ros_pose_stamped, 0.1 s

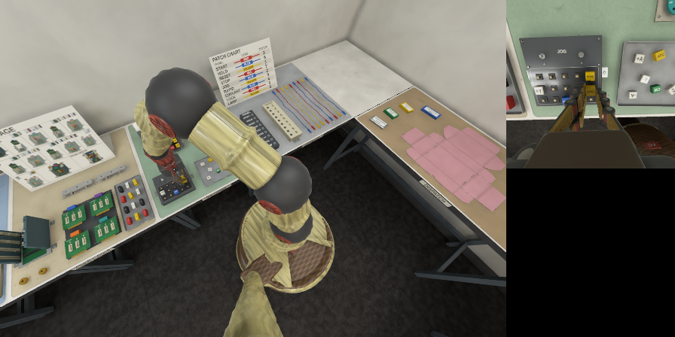R 517 210 70, 0 0 -100, -11 -99 0, 19. Camera 28 156 882, 35 -28 -89, -62 -79 0
pose: {position: {x: 0.5171, y: 0.2105, z: 0.0704}, orientation: {x: -0.998, y: 0.057, z: 0.001, w: 0.001}}
gripper: {position: 0.0192}

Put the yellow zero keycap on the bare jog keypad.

pose: {position: {x: 0.5167, y: 0.2098, z: 0.0637}, orientation: {x: -0.998, y: 0.061, z: 0.002, w: 0.000}}
gripper: {position: 0.0136}
